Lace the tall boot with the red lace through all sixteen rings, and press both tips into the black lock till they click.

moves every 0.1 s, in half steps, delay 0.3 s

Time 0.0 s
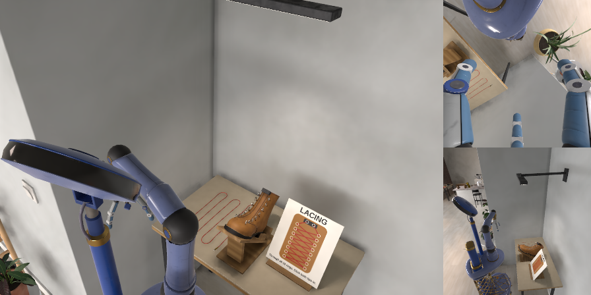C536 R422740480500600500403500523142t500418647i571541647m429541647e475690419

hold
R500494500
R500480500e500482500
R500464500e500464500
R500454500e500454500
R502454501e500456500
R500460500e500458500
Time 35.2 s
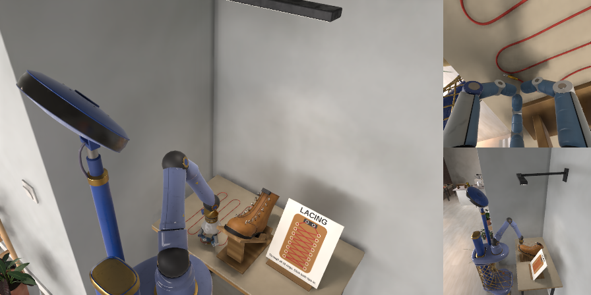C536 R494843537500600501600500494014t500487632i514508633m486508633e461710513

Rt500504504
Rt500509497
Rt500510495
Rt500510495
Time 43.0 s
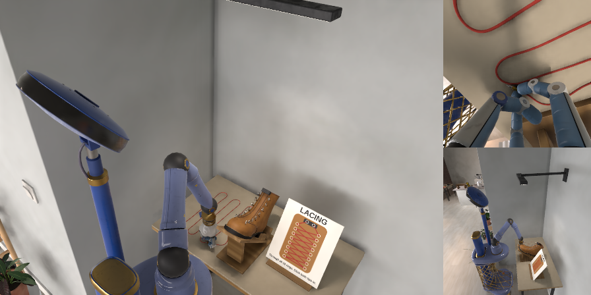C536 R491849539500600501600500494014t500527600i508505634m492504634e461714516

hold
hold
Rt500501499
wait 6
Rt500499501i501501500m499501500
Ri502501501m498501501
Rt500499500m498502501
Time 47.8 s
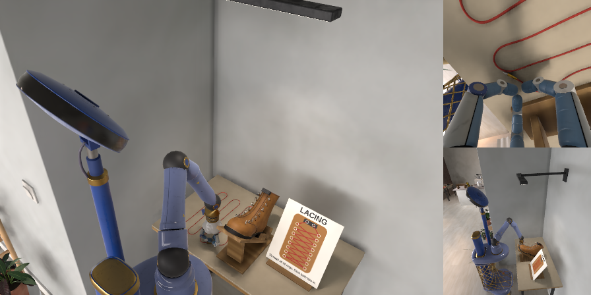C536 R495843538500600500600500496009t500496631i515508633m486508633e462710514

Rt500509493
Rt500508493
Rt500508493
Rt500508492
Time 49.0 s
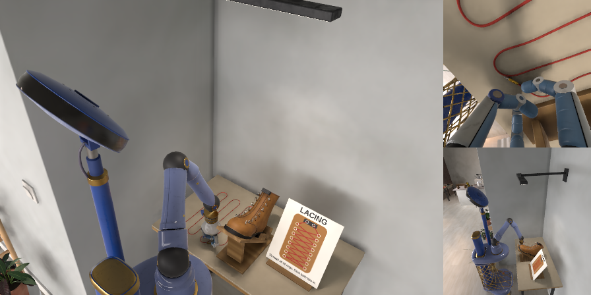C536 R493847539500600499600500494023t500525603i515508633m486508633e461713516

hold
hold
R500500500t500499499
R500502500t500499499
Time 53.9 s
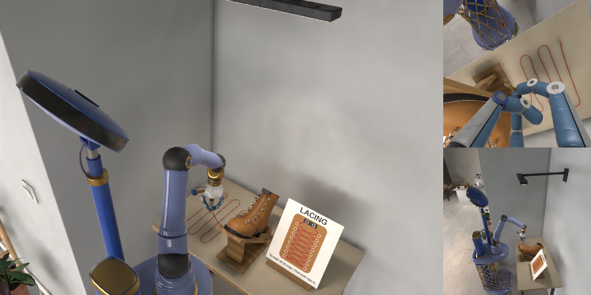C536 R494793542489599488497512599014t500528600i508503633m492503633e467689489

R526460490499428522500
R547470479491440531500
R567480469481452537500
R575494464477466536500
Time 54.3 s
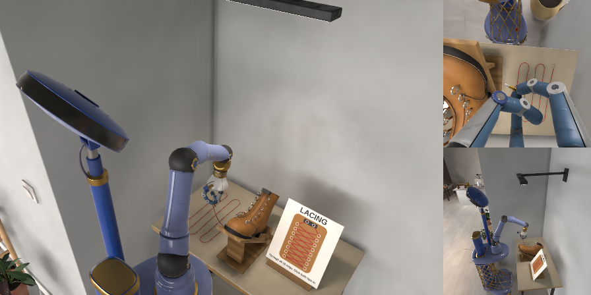C536 R498783540483597481444507583014t500528600i508503633m492503633e473688488

R573506458479478528500e555548544
R564510456486490516500
R555508457
R549504460502502501500
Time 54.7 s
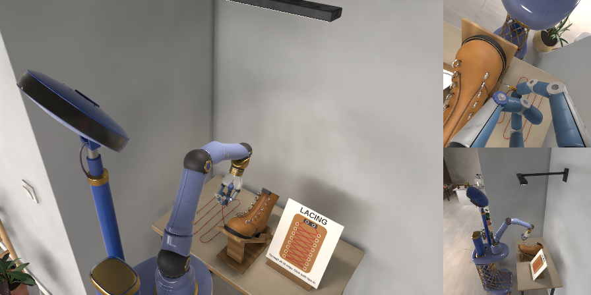C536 R512781532468587461423500564014t500528600i508503633m492503633e485697497

R545502468506504501500
R543502473508504501500
R544500476508504501500
R546498477508504501500
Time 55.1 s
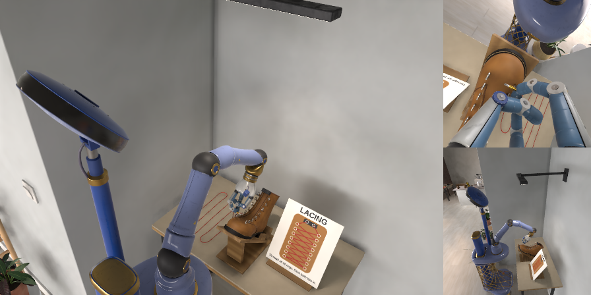C536 R523782523465586462423498564014t500528600i508503633m492503633e491698495

R543500478507504503500
R532502482507504503500
R519502491506504501500
R499502502504502500500
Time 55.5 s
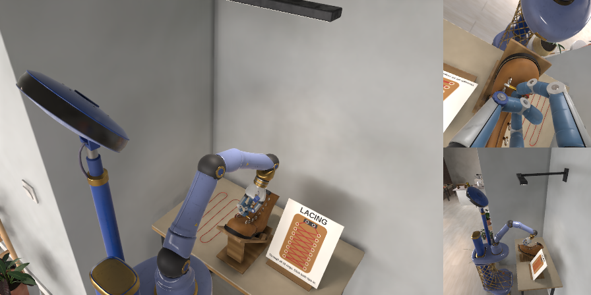C536 R533782518462587468425491566014t500528600i508503633m492503633e496699492

R482504511
R473506516
R473508516
R476508515
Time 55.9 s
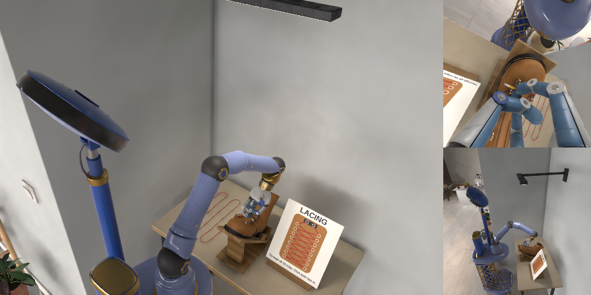C536 R533783518461588471426489567014t500528600i508503633m492503633e497698491

R476506514
R480510506
R487514501e490502507
Re495502506
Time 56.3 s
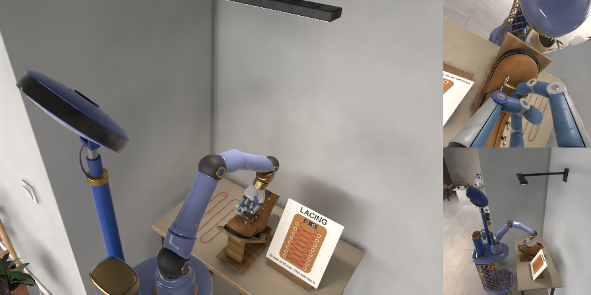C536 R527784522461588471426490567014t500528600i508503633m492503633e494698492

R498502499
hold
hold
hold
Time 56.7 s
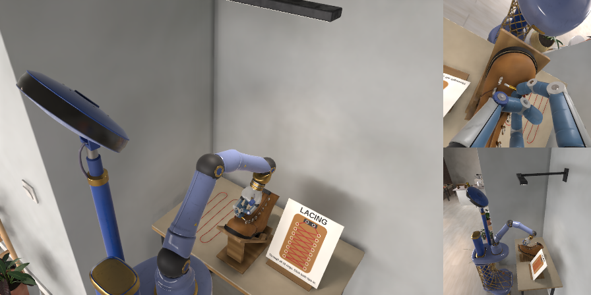C536 R526786522461588471426489567014t500528600i508503633m492503633e493698493

R501502498
R504504495
R505504494
R507502494
R507502494
R507502494
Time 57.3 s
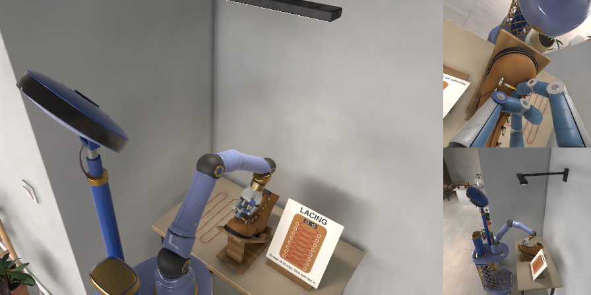C536 R526787521461588471426489567014t500528600i508503633m492503633e494698493

R504500495
R502496496
R502498496
R504502495
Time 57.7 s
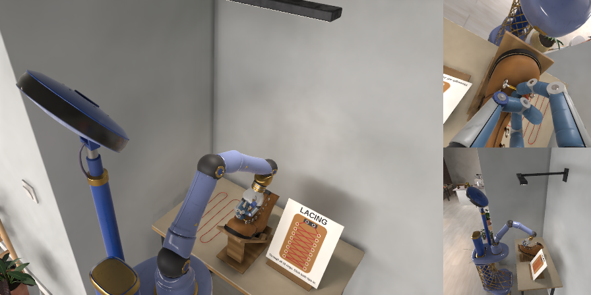C536 R527787520461588471426489567014t500528600i508503633m492503633e494698493

R507502494
R507500494
R508500493
R508502493
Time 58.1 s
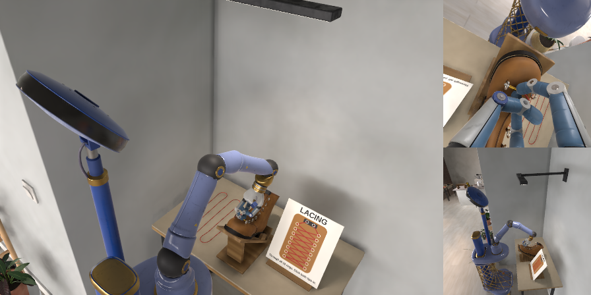C536 R528787519461588471426489567014t500528600i508503633m492503633e495698492

R508502493
hold
R502500496
R501500498
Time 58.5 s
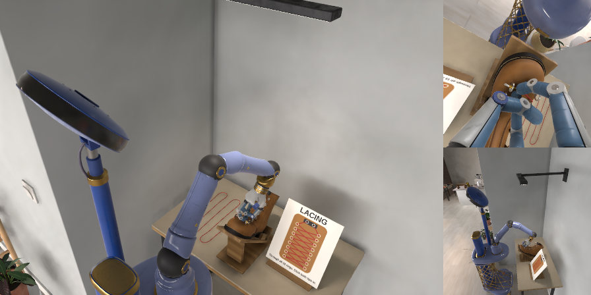C536 R530788518461588471426489567014t500528600i508503633m492503633e496698492

hold
hold
R491498509
R481496518
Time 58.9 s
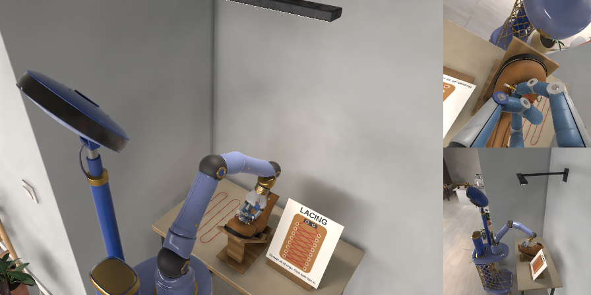C536 R530788517461588471426489567014t500528600i508503633m492503633e496698492

R477494522
R480494524497500501500
R490496528488494497500
R502498529481490494500
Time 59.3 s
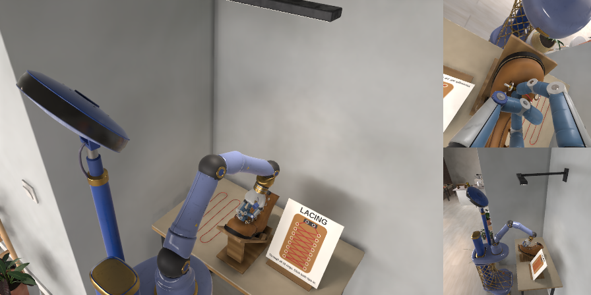C536 R528787520462588471426490567014t500528600i508503633m492503633e494698492

R522498510484492493500
R541498481491496496500
R557496460
R565494453
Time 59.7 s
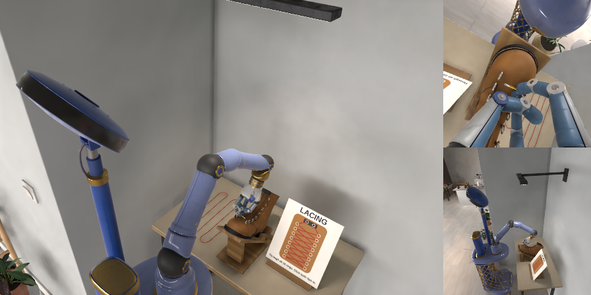C536 R528786525466585460423499564014t500528600i508503633m492503633e494702498

R572494447e531510490
R577496440500498500500
R580498439
R581498438
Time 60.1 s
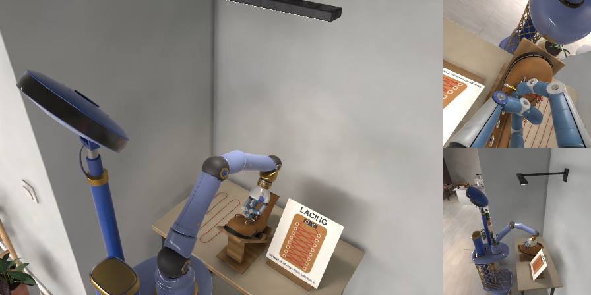C536 R539785517467585459423500563014t500528600i508503633m492503633e501704496

R578498439
R578498439
R578500439
R579500437
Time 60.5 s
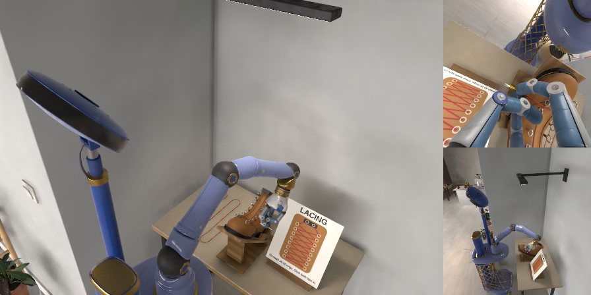C536 R558785502467585459422500563014t500528600i508503633m492503633e510708493

R578500439
R581498438
R578498439
R572500442
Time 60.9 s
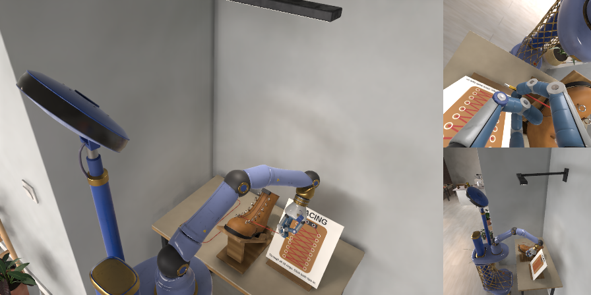C536 R573785490467585459422500563014t500528600i508503633m492503633e522716487

R541500468
R503500497
R463498529e468468527
R435498552
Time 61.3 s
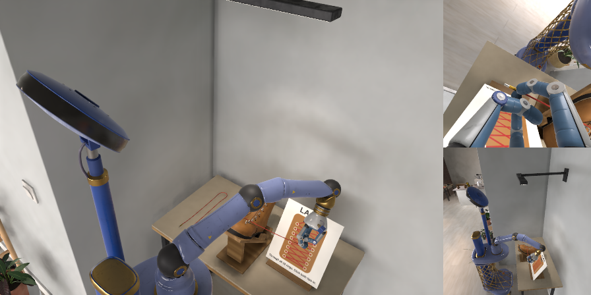C536 R589784478467585459422500563014t500528600i508503633m492503633e532726481

R423498564
R420498565
R421498563
R419498562
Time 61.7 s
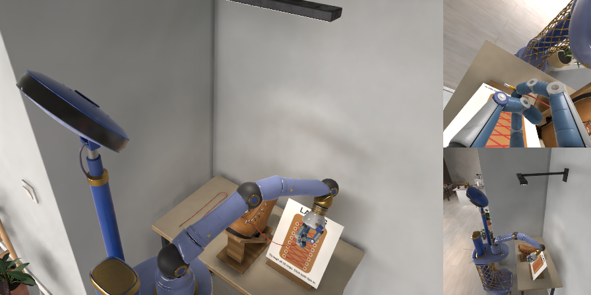C536 R580784485467585459422500563014t500528600i508503633m492503633e523717487

R421498563
R421500563
R422500561e453480523
R422498561
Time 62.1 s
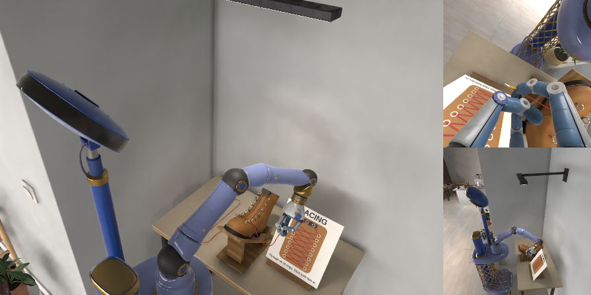C536 R561784500468585459422501563014t500528600i508503633m492503633e511709492

R426500557
R434504549
R442506542
R443508538
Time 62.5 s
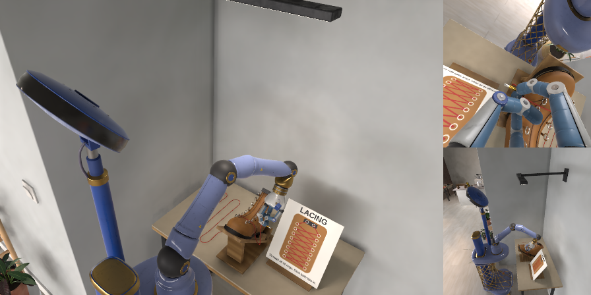C536 R546784512468585459422501562014t500528600i507503633m492503633e502705496

R449506534
R454504530502502501500
R462498516509506504500
R472492498518510508500
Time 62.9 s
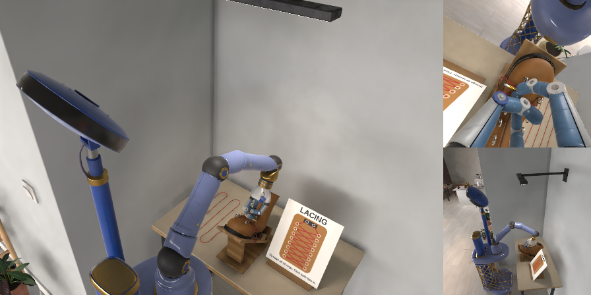C536 R534786521468585459422501563014t500528600i507503633m492503633e496703498

R483496488516508507500
R493504486511506505500
R497504492505504502500
hold
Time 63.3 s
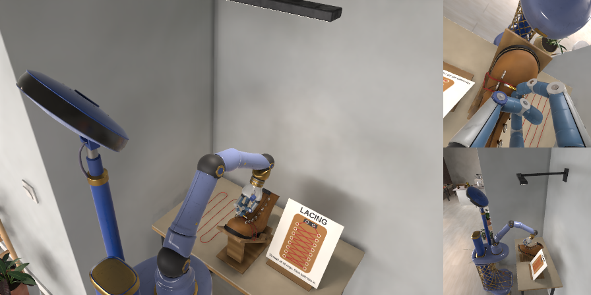C536 R526785523463587467425493566014t500528600i507503633m492503633e494699494

hold
R500500500
R500498500
R505486504
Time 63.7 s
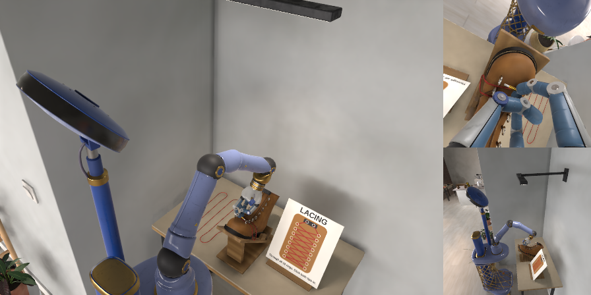C536 R526786522461587471427490567014t500528600i507503633m492503633e494698492

R514470508
R531462499504498495500
R549458483508498488500e495486482
R563454467510498483500
R574450461510496478500
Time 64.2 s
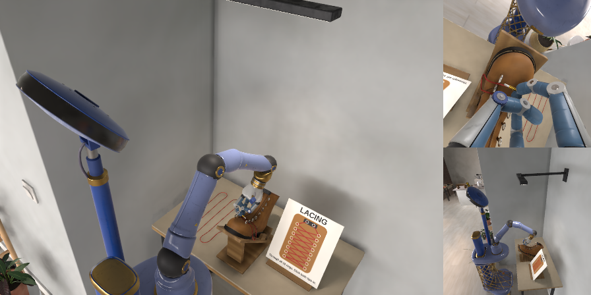C536 R528782523461588471426490567014t500528600i507503633m492503633e494697491

R581448457511496476500
R580450455512496479500
R576448453510496483500
R574444452506498487500
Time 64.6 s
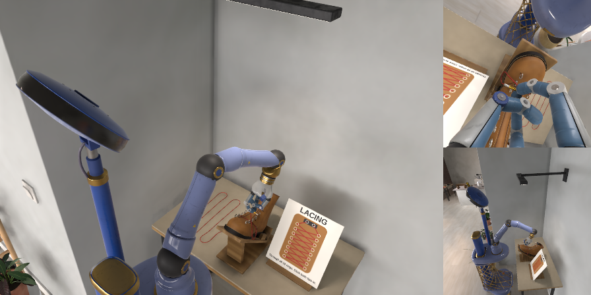C536 R542772516474594477424495565014t500528600i507503633m492503633e494693485

R569442450
R567440449
R565440448501500498500
R566438446
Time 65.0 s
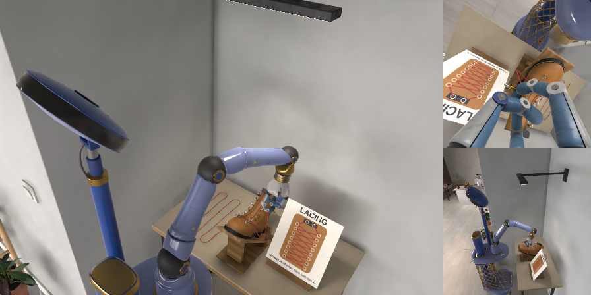C536 R559761506485597483422499563014t500528600i507503633m492503633e497692479

R566438446
R564440445
R551452435
R531466422
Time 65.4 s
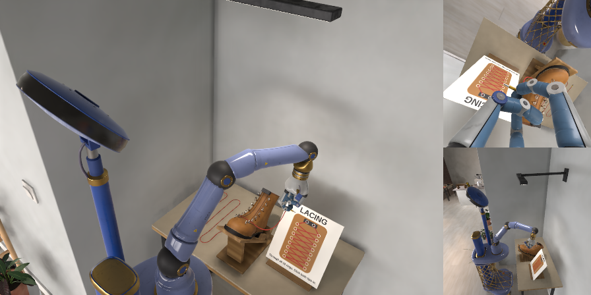C536 R573747495486598484422500563014t500528600i507503633m492503633e508696477

R498490411
R471516413e445450471
R460542423
R464564438
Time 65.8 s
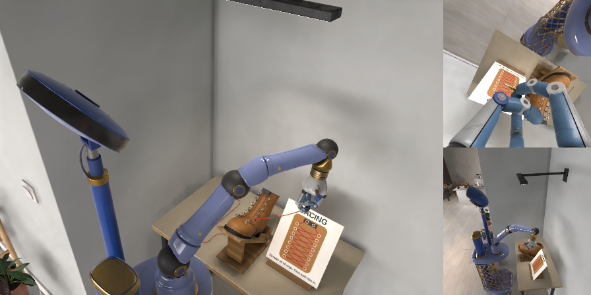C536 R581738480486598484422500563014t500528600i507503633m492503633e513697470

R479584464
R490598489
R496604505
R494600513498500499500
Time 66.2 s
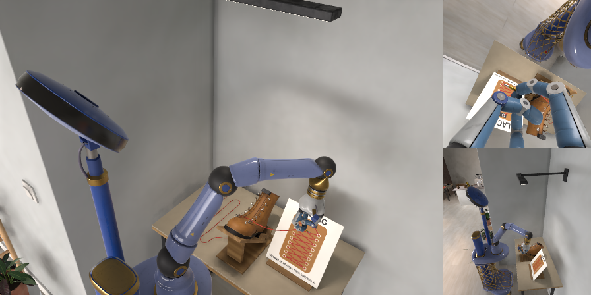C536 R574749465486598484422499563014t500528600i507503633m492503633e502689466

R484590530495500502500
R474576552490498507500
R463550573487498509500
R453528586483500512500e497522556
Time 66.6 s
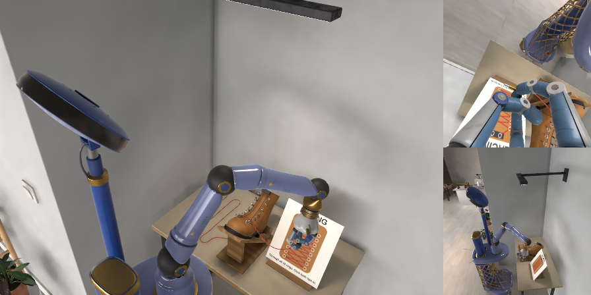C536 R572773467485597482423500563014t500528600i507503633m492503633e504691469

R448516591483500514500e497526560
R450512592483500514500e498528558
R450510592483500514500
R446510590483502514500
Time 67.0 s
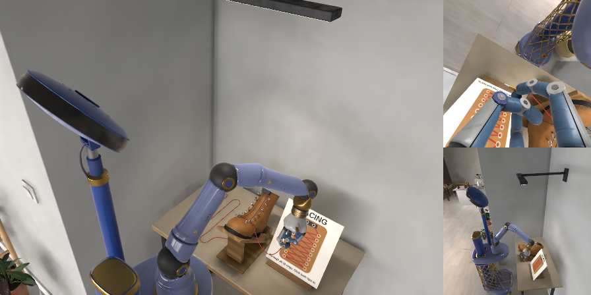C536 R563781484477593471422500563014t500528600i507503633m492503633e504696480

R439508587488502512500
R432504577492500507500
R430502563
R434502554
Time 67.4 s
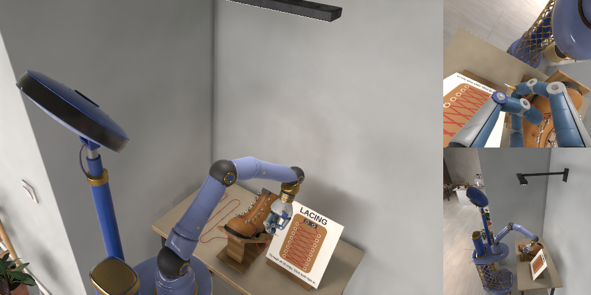C536 R553783501469587461422501563014t500528600i507503633m492503633e504702491

R441506548
R446510542
R450510537e476500515
R456506535502502501500
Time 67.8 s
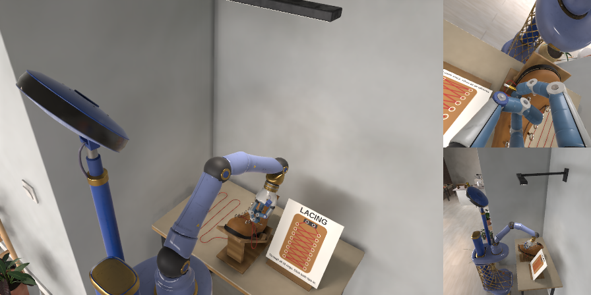C536 R537783515468585459422501562014t500528600i507503633m492503633e498702495

R465502524511506505500
R475500511518510508500
R486504496516510507500
R493508490511506505500
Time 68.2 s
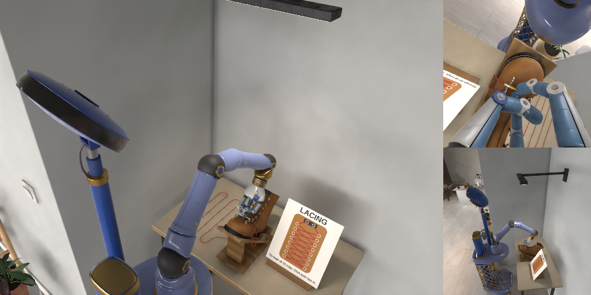C536 R528785522467585460422500563014t500528600i507503633m492503633e493701497

R499506493
hold
hold
hold
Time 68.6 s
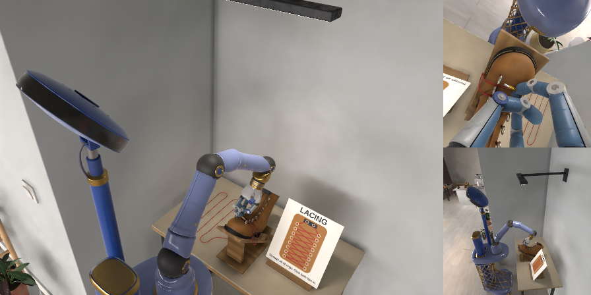C536 R526786522461587470426490567014t500528600i507503633m492503633e494698493

R505484504
R515470507503500499500
R535466496507498490500
R552470477512496479500
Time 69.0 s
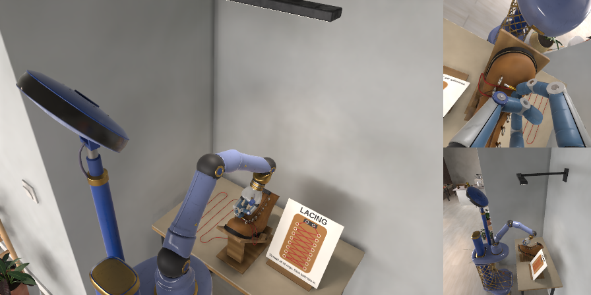C536 R526785522461587470426490567014t500528600i507503633m492503633e494698493

R569470463516496470500
R571472459517496468500
R537480495513496475500
R493490536507496485500
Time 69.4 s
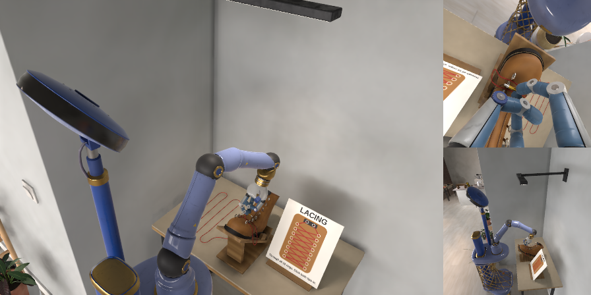C536 R537779519474594477424494565014t500528600i507503633m492503633e492693487

R452496562501498492500
R427498564
R417496562e463496514
R416494561e463498514
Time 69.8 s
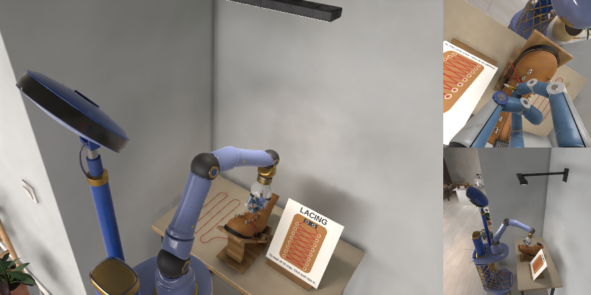C536 R538776524486597482422500563014t500528600i507503633m492503633e488690484

R414486560
R414476554
R414472549
R414472549
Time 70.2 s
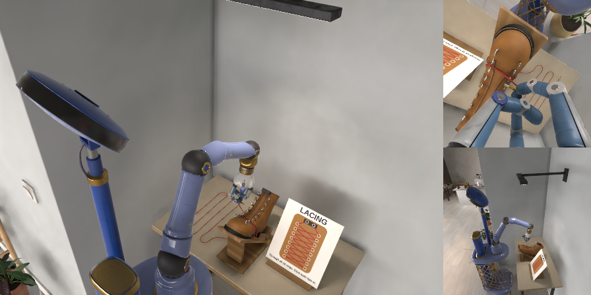C536 R520775537487598482422501563014t500528600i507503633m492503633e480689487

R413470551
R417472548
R435478537
R455484526
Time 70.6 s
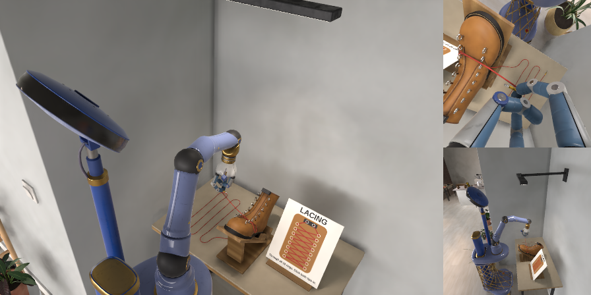C536 R501768548487598482422501563014t500528600i507503633m492503633e474689488

R476492514
hold
hold
hold
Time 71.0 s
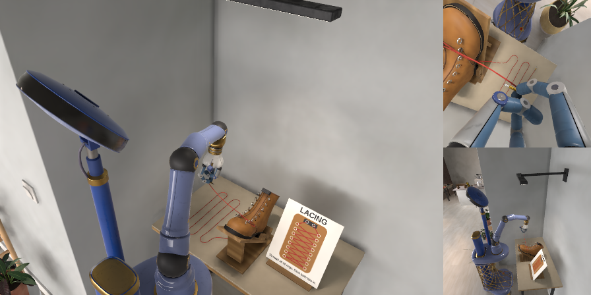C536 R491765553487597482422501563014t500528600i507503633m492503633e471690490

hold
hold
hold
hold
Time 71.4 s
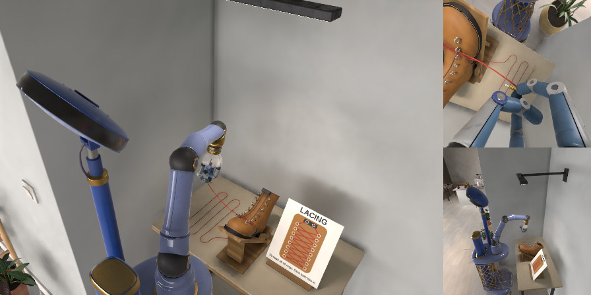C536 R491765553486597482422500563014t500528600i507503633m492503633e471690490

hold
hold
hold
hold
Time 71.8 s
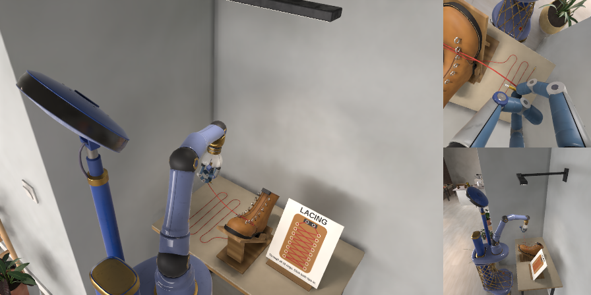C536 R491765553486597483422500563014t500528600i507503633m492503633e471690490

R503474497503500499500
R507446494505500498500
R507420490506500496500
R509404491507500494500
R509398489507500494500
R510394487507500494500
